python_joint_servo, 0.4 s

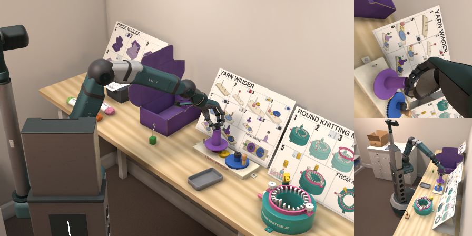R joints 69 17 101 19 -37, 269 -562 149, -26 -32 -91, 77 -64 0, 27, tips 15 26 124, 21 69 126, 5 68 125. Torso joints 478. Base. Camera -1578 -364 1313, 85 -2 -52, -2 -100 0
arm.servo_j([1.201, 0.292, 1.764, 0.323, -0.648])
arm.gripper.move(0.027)
arm.move_thumb(0.015, 0.026, 0.124)
arm.move_index(0.021, 0.069, 0.126)
arm.move_middle(0.005, 0.068, 0.125)
torso.move(0.478)
base.move(0.000, 0.000, 0.000)

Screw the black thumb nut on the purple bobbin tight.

arm.gripper.move(0.007)
arm.move_thumb(0.016, 0.041, 0.120)
arm.move_index(0.021, 0.060, 0.123)
arm.move_middle(0.004, 0.062, 0.123)
